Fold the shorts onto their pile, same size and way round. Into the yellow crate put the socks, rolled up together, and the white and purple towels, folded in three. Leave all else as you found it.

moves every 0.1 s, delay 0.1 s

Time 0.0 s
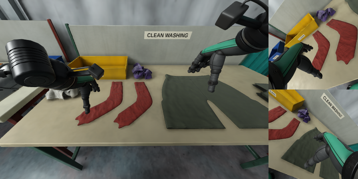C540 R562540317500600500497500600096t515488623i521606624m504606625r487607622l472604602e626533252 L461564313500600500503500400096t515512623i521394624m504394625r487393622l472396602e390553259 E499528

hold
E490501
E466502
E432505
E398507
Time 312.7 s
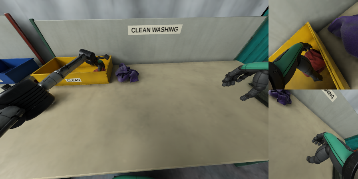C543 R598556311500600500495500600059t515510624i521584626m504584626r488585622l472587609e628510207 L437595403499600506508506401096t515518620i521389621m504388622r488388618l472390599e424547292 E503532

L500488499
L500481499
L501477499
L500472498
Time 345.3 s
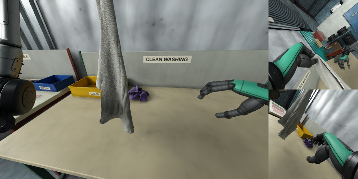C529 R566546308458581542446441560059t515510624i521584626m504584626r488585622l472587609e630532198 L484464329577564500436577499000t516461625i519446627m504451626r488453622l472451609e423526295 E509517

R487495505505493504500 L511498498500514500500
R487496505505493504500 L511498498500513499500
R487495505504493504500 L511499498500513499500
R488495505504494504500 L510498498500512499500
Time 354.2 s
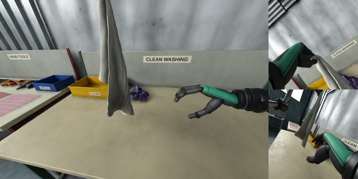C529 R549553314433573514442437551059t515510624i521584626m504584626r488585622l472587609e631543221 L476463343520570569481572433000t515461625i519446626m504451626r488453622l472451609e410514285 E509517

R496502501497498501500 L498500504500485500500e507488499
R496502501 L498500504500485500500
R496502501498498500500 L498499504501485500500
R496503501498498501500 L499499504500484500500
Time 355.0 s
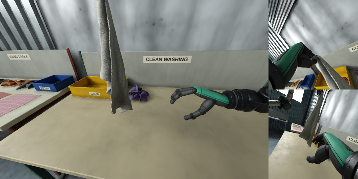C529 R545555314431572505440439552059t515510624i521584626m504584626r488585622l472587609e629545226 L474464347488570571511572431000t515461625i519447626m504451626r488453622l472451609e419505286 E509517

R495502501498498501500 L499500505500485500500
R494502501498498501500 L499500505501484500500
R494502501497499500500 L499499505501484500500
R494502500497499500500 L499500506500485500500
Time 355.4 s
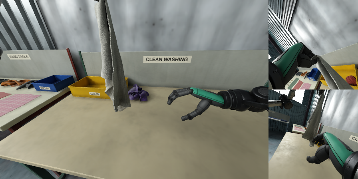C529 R543556315430571501440440552059t515510624i521584626m504584626r488585622l472587609e629547229 L473464349473569567526572435000t515461625i519447626m504450627r488453622l472451609e426502287 E509517

R494502501498498501500 L499500506500485500500
R494503501498498501500 L499500506500485500500
R494503501498498501500 L499500506500484500500e520489497
R494502501497498501500 L500500506500484500500e519484492
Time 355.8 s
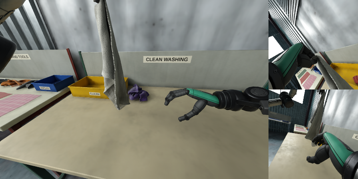C529 R541558315429571497439441553059t515510624i521584626m504584626r488585622l472587609e628548232 L472464351460570559539571442000t514461625i519447626m504450627r488453622l472451609e434498287 E509517

R494502501 L500500505500485500500e518478486
R493502501498498501500 L499501505500485500500e520477484
R493502501498498501500 L498500506500485500500e524479484
R494501501497498501500 L499500506500485500500e528484487
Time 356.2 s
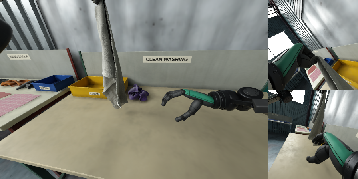C529 R538558315428569493438442553059t515510624i521584626m504584626r488585622l472587609e627549234 L471464353448570549551571452000t514461625i519447626m504450627r488453622l472451609e442490282 E509517

R494502501 L499500506500486500500e530491491
R494501501498499500500 L500500505501487500500e529497494
R495502501498499500500 L500500504501490500500e525500497
L500499502500493500500
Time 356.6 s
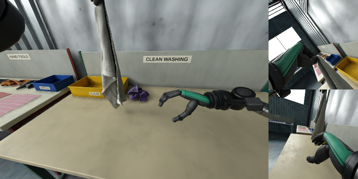C529 R536559316428569489438444554059t515510624i521584626m504584626r488585622l472587609e626550237 L470464355439570538559572463000t514461625i519447626m504450627r488453622l472451609e454486278 E509517

R498500500
hold
hold
L499500500
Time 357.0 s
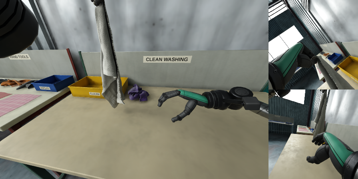C529 R535559316428568488438444554059t515510624i521584626m504584626r488585622l472587609e625550238 L470464355438570535561571465000t514461625i519447626m504450627r488453622l472451609e459487278 E509517

hold
hold
hold
hold
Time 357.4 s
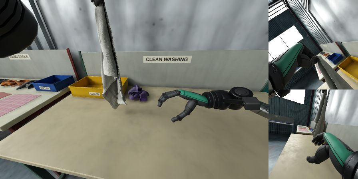C529 R535559316428568488438444554059t515510624i521584626m504584626r488585622l472587609e625550238 L470465355438570535561572465000t514461625i519447626m504450627r488453622l472451609e458487278 E509517

hold
hold
hold
hold
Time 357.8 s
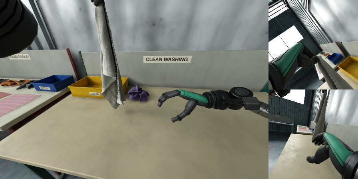C529 R535559316428568488438444554059t515510624i521584626m504584626r488585622l472587609e625550238 L470465355438570535561572465000t514461625i519447626m504450627r488453622l472451609e458487278 E509517

hold
hold
hold
hold
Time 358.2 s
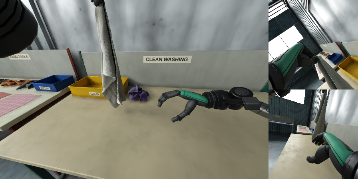C529 R535559316428568488438444554059t515510624i521584626m504584626r488585622l472587609e625550238 L470465355438570535561572465000t514461625i519447626m504450627r488453622l472451609e458487278 E509517

hold
hold
hold
hold
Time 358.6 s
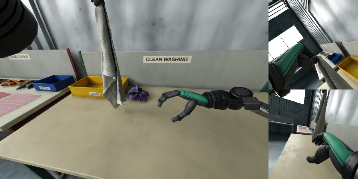C529 R535559316428568488438444554059t515510624i521584626m504584626r488585622l472587609e625550238 L470465355438570535561572465000t514461625i519447626m504450627r488453622l472451609e458487278 E509517

hold
hold
hold
hold
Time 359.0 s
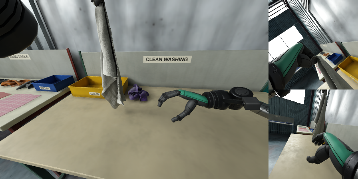C529 R535559316428568488438444554059t515510624i521584626m504584626r488585622l472587609e625550238 L470465355438570535561572465000t514461625i519447626m504450627r488453622l472451609e458487278 E509517

hold
hold
hold
hold
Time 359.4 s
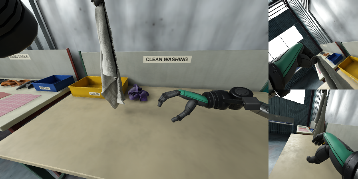C529 R535559316428568488438444554059t515510624i521584626m504584626r488585622l472587609e625550238 L470465355438570535561572465000t514461625i519447626m504450627r488453622l472451609e458487278 E509517

hold
hold
hold
hold
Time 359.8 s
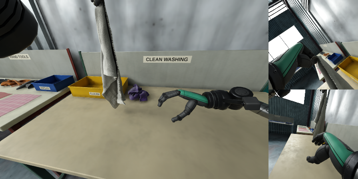C529 R535559316428568488438444554059t515510624i521584626m504584626r488585622l472587609e625550238 L470465355438570535561572465000t514461625i519447626m504450627r488453622l472451609e458487278 E509517

hold
hold
hold
hold
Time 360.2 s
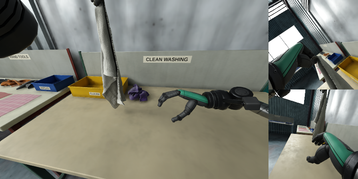C529 R535559316428568488438444554059t515510624i521584626m504584626r488585622l472587609e625550238 L470465355438570535561572465000t514461625i519447626m504450627r488453622l472451609e458487278 E509517

hold
hold
hold
hold
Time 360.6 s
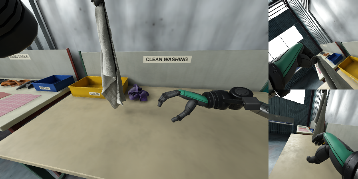C529 R535559316428568488438444554059t515510624i521584626m504584626r488585622l472587609e625550238 L470465355438570535561572465000t514461625i519447626m504450627r488453622l472451609e458487278 E509517

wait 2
R500499499e499505500 L500498499
R500493499e496509500 L500492498501499500500e502496499
R500485499e493508499 L500484496e503490498
R500476498501500500500e490502499 L500475495501500500500e503485498
R499473498e489499499 L499471496e506486500
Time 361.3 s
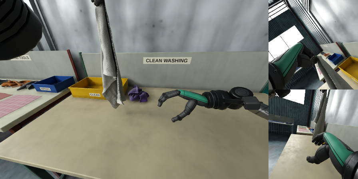C528 R535559317428569488438444554059t515510624i521584626m504584626r488585622l472587609e624555239 L470464356437570535561572466000t514461625i519447626m504450627r488453622l472451609e460487279 E509517

R499472499e488496500 L499471498e510486500
R500475500e488494500 L500475501e511486499
R501476501e488492500 L501477502e510485498
R500478500e489490500 L501478501e508484497
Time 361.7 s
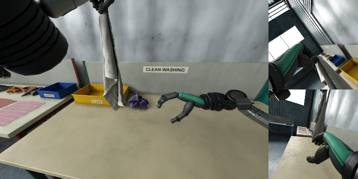C525 R536559322428569489438444554059t515510624i521584626m504584626r488585622l472587609e620565244 L471464360438570536561572466000t514461625i519447626m504450627r488453622l472451609e464493284 E509517

R499478500e489490500 L500478500e508484497
R499479499e488491500 L500479500e509484496
R500479500e487491500 L501479501e511484495
R500481501e486492501 L501480502e511484495
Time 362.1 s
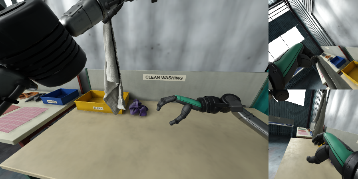C523 R537561326428569489438444554059t515510624i521584626m504584626r488585622l472587609e616572248 L472466365438570536561572466000t514461625i519447626m504450627r488453622l472451609e469497287 E509517

R500483501e485494501 L501483503e508486497
R500490501e484498500 L500489503e502490502
Re487503500 L500496502e500497504
R500501501499500500500 L499501501e499502503
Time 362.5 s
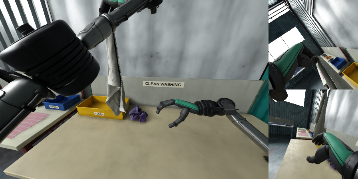C521 R537565330428569489438444554059t515510624i521584626m504584626r488585622l472587609e611579252 L472469370437569536560572466000t514461625i519447626m504450627r488453622l472451609e472501289 E509517

R500501500 Le500502501
L500499500500500500500
hold
hold
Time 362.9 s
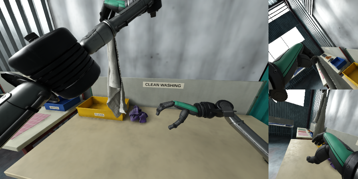C521 R537566330428568488438444555059t515510624i521584626m504584626r488585622l472587609e609581252 L472471370437569535560572466000t514461625i519447626m504450627r488453622l472451609e472502290 E509517

Re506493499
Re513484498
Re517477497
R500499500e516476497
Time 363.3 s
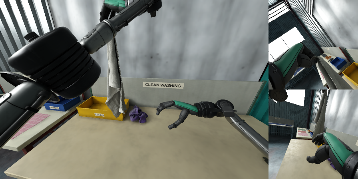C521 R537565330428568488438444555059t515510624i521584626m504584626r488585622l472587609e612579252 L472471370437569536560572465000t514461625i519447626m504450627r488453622l472451609e472502290 E509517

Re515476497
R499499499501501501500t500505500i500495500m500495500r500495500l500495500e511482497
R498498498503502501500e508491494
R497497497505504502500t500501500i500499500m500499500r500495500
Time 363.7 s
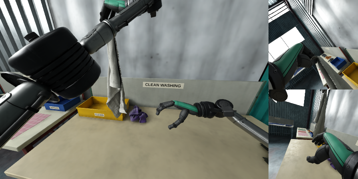C521 R537565330428568489438444555058t515510624i521583626m504583626r488584622l472585609e617570250 L472471370437569536560572465000t514461625i519447626m504450627r488453622l472451609e472502290 E509517

R495497496506507502500t500506500i500497500m500498500 L500499499
R493495495508509503500t500501500i500499500m500499500
R492494494510510503500t500505499i500496499m500497499
R490494494510510504500t500498500i500501500m500500499
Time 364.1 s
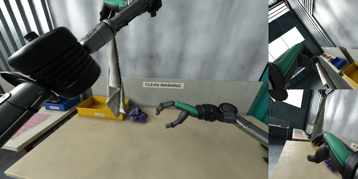C521 R535564330425567501444437555048t515516625i521579626m504579626r488580622l472582609e620570245 L473470370437569535560572465000t514461625i519447626m504450627r488453622l472451609e472502290 E509517

R489494495510510504500t500498500i500501500m500501500
R489495496510511504500
R489494496511511504500
R488494496511511504500
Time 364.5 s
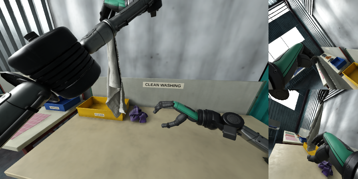C521 R531562328424561521456427552050t515515624i521579625m504580625r488580622l472582609e622571239 L473470370437569536560572465000t514461625i519447626m504450627r488453622l472451609e472502290 E509517

R487495497511511504500
R486495497510510504500
R486495498510510503500
R486494498511510503500
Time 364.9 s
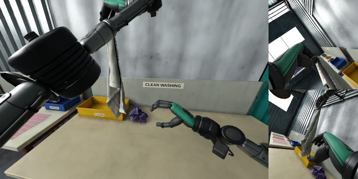C521 R526560328425552541468417546050t515514624i521579625m504580625r488580622l472582609e623572235 L472470370437569536560572465000t514461625i519447626m504450627r488453622l472451609e472502290 E509517

R485494498511511504500e505481509
R485495498511511504500e501487512
R485496499510511504500e496497514
R485496499510511504500
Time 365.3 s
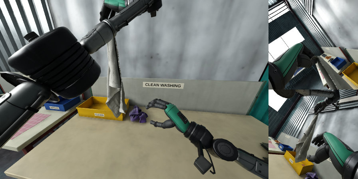C521 R520557328431541559478410537050t515514624i521579625m504580625r488580622l472582609e624566238 L473470370437569536560572465000t514461625i519447626m504450627r488453622l472451609e472502290 E509517

R484495499510511504500
R484495500510511503500
R484495500510511503500
R483496501511511504500
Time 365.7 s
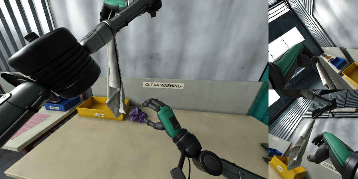C521 R515555328439528574488404526050t515514624i521579625m504580625r488580622l472582609e620570245 L472471370437569535560572465000t514461625i519447626m504450627r488453622l472451609e472502290 E509517

R483496501511510503500
R482496502511510503500
R482495502511511502500
R481495502511512502500
